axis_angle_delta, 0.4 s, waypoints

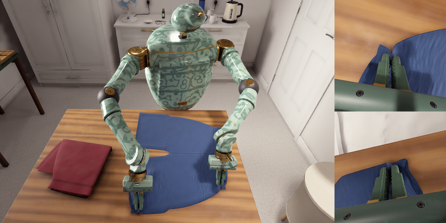R 717 -331 27, 50 -10 -86, -21 -98 -1, 7. L 681 30 21, 40 -12 -91, -22 -98 3, 6. Base. Camera 1145 -309 866, -75 16 -64, 21 98 0

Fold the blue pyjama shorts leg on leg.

right position: -1.1 0.2 4.4; rotation: -0.14 -0.92 0.36 1.7; gripper: 0.5
left position: -0.8 0.2 2.3; rotation: -0.17 -0.88 0.44 2.2; gripper: 0.7
base: 0.0 0.0 0.0
